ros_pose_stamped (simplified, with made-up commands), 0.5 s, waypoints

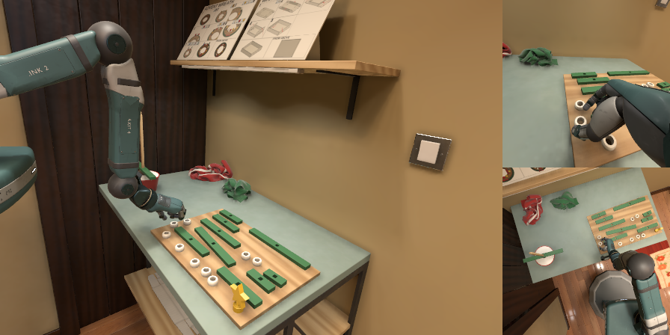R 488 213 51, 13 53 -84, 97 -24 0, 23, tips 15 20 124, 15 73 125, 6 43 74. Base. Camera 413 -659 520, 35 88 -30, 93 -35 8
pose: {position: {x: 0.4878, y: 0.2131, z: 0.0511}, orientation: {x: -0.754, y: -0.591, z: -0.223, w: 0.177}}
gripper: {position: 0.0226}
thumb: {thumb_x: 0.0150, thumb_y: 0.0205, thumb_z: 0.1243}
index: {index_x: 0.0152, index_y: 0.0729, index_z: 0.1254}
middle: {middle_x: 0.0062, middle_y: 0.0432, middle_z: 0.0741}
base: {forward: 0.0000, left: 0.0000, turn_left: 0.000}

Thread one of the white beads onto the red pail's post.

pose: {position: {x: 0.4917, y: 0.2132, z: 0.0268}, orientation: {x: -0.754, y: -0.591, z: -0.223, w: 0.176}}
gripper: {position: 0.0227}
thumb: {thumb_x: 0.0151, thumb_y: 0.0202, thumb_z: 0.1243}
index: {index_x: 0.0151, index_y: 0.0727, index_z: 0.1254}
middle: {middle_x: 0.0058, middle_y: 0.0436, middle_z: 0.0734}
